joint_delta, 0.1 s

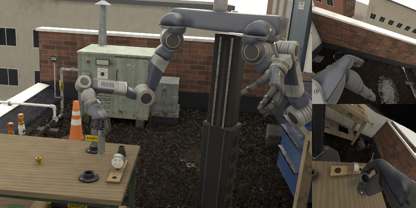R joints 49 27 -13 72 41 -115 -111, 388 -359 178, 0 0 -100, 8 100 0, 25, tips 15 28 124, 23 67 125, 6 67 125, -10 43 56, -22 42 51. L joints 86 47 -45 127 57 -96 78, 422 343 489, 50 -56 -66, -60 -78 20, 96, tips 15 12 123, 21 -106 124, 4 -106 125, -13 -107 122, -28 -104 102. Torso joints 830. Base. Camera 1568 770 803, -78 -55 -28, -59 81 5

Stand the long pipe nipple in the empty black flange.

R460566475412511504443485t501521493i498489497m500490496r500500500l501499500 L501499500500501500499500 B500500500
